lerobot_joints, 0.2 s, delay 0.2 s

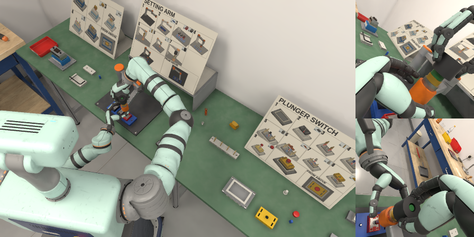R joints 77 28 -52 70 133 -96 -27, 498 8 174, 0 0 -100, -31 95 0, 27, tips 13 17 104, 21 58 106, 5 56 105. L joints 15 9 -43 108 -39 -62 167, 490 11 110, 77 -64 -8, -64 -77 0, 52, tips 12 -7 105, 20 -72 105, 5 -72 105. Torso joints 321. Base. Camera -136 -354 1089, 53 9 -85, 16 -99 0
{"right_j1.pos": 77.2, "right_j2.pos": 28.4, "right_j3.pos": -52.5, "right_j4.pos": 70.0, "right_j5.pos": 132.6, "right_j6.pos": -96.2, "right_j7.pos": -26.6, "right_grip.pos": 34, "right_thumb_x.pos": 12.7, "right_thumb_y.pos": 17.0, "right_thumb_z.pos": 104.3, "right_index_x.pos": 20.5, "right_index_y.pos": 57.9, "right_index_z.pos": 105.5, "right_middle_x.pos": 5.4, "right_middle_y.pos": 55.9, "right_middle_z.pos": 105.1, "left_j1.pos": 14.5, "left_j2.pos": 9.1, "left_j3.pos": -43.4, "left_j4.pos": 107.5, "left_j5.pos": -38.5, "left_j6.pos": -61.9, "left_j7.pos": 167.2, "left_grip.pos": 65, "left_thumb_x.pos": 12.3, "left_thumb_y.pos": -6.8, "left_thumb_z.pos": 104.7, "left_index_x.pos": 20.2, "left_index_y.pos": -71.7, "left_index_z.pos": 105.5, "left_middle_x.pos": 5.0, "left_middle_y.pos": -71.7, "left_middle_z.pos": 105.1, "t1.pos": 321.5, "forward.pos": 0.0, "left.pos": 0.0, "turn_left.pos": 0.0}

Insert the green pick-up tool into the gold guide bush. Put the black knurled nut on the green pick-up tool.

{"right_j1.pos": 76.3, "right_j2.pos": 28.3, "right_j3.pos": -52.5, "right_j4.pos": 70.3, "right_j5.pos": 131.8, "right_j6.pos": -95.7, "right_j7.pos": -27.1, "right_grip.pos": 16, "right_thumb_x.pos": 14.9, "right_thumb_y.pos": 32.1, "right_thumb_z.pos": 101.3, "right_index_x.pos": 18.4, "right_index_y.pos": 48.5, "right_index_z.pos": 103.5, "right_middle_x.pos": 5.4, "right_middle_y.pos": 50.9, "right_middle_z.pos": 103.1, "left_j1.pos": 15.7, "left_j2.pos": 8.0, "left_j3.pos": -43.1, "left_j4.pos": 105.7, "left_j5.pos": -38.5, "left_j6.pos": -61.7, "left_j7.pos": 167.2, "left_grip.pos": 65, "left_thumb_x.pos": 12.4, "left_thumb_y.pos": -6.7, "left_thumb_z.pos": 104.7, "left_index_x.pos": 20.1, "left_index_y.pos": -72.3, "left_index_z.pos": 105.4, "left_middle_x.pos": 5.0, "left_middle_y.pos": -71.9, "left_middle_z.pos": 105.1, "t1.pos": 321.5, "forward.pos": 0.0, "left.pos": 0.1, "turn_left.pos": 0.0}
